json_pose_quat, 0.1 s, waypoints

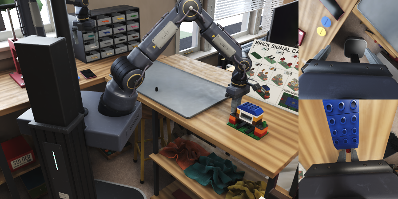R 246 -635 70, 0 0 -100, -82 57 0, 14. L 433 186 269, 0 0 -100, 0 -100 0, 110. Base. Camera -863 -586 700, 84 27 -48, 29 -96 -3
{"right": {"position": [0.246, -0.635, 0.070], "rotation": [0.001, -0.461, 0.887, 0.000], "gripper": 0.014}, "left": {"position": [0.433, 0.186, 0.269], "rotation": [0.000, -1.000, 0.000, 0.001], "gripper": 0.110}, "base": [0.000, 0.000, 0.000]}

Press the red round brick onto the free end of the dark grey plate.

{"right": {"position": [0.246, -0.634, 0.063], "rotation": [0.002, -0.465, 0.885, 0.000], "gripper": 0.000}, "left": {"position": [0.433, 0.187, 0.268]}, "base": [0.000, 0.000, 0.001]}
